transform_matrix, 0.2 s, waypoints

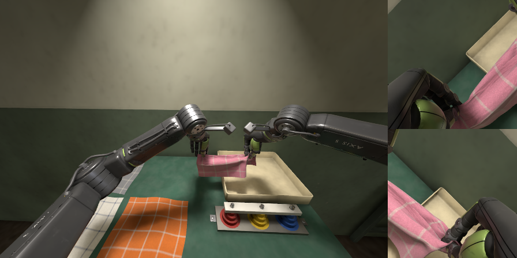R 539 -197 986, 1 2 -100, 98 20 2, 0, tips 11 42 120, 21 48 125, 4 58 123, -12 49 122, -28 49 109. L 538 -16 983, 0 -2 -100, -98 20 -1, 0, tips 16 -50 120, 23 -58 127, 4 -53 125, -12 -48 122, -28 -50 109. Base. Camera 115 5 1306, 90 3 -44, 4 -100 0
right matrix: -0.204 0.979 0.013 0.539 0.979 0.204 0.019 -0.197 0.016 0.017 -1.000 0.986; gripper: 0.000; thumb: 0.011 0.042 0.120; index: 0.021 0.048 0.125; middle: 0.004 0.058 0.123; ring: -0.012 0.049 0.122; little: -0.028 0.049 0.109
left matrix: -0.196 -0.981 0.002 0.538 -0.981 0.196 -0.016 -0.016 0.015 -0.005 -1.000 0.983; gripper: 0.000; thumb: 0.016 -0.050 0.120; index: 0.023 -0.058 0.127; middle: 0.004 -0.053 0.125; ring: -0.012 -0.048 0.122; little: -0.028 -0.050 0.109
base: 0.000 0.000 0.000

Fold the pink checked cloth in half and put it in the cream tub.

right matrix: -0.204 0.979 0.013 0.539 0.979 0.204 0.018 -0.197 0.015 0.016 -1.000 0.986; thumb: 0.019 0.070 0.106; index: 0.018 0.026 0.113; middle: 0.004 0.053 0.121; ring: -0.013 0.048 0.121; little: -0.027 0.049 0.109
left matrix: -0.195 -0.981 0.002 0.538 -0.981 0.195 -0.015 -0.016 0.015 -0.005 -1.000 0.983; thumb: 0.020 -0.075 0.105; index: 0.019 -0.031 0.114; middle: 0.005 -0.043 0.120; ring: -0.012 -0.047 0.122
base: 0.000 -0.050 0.000
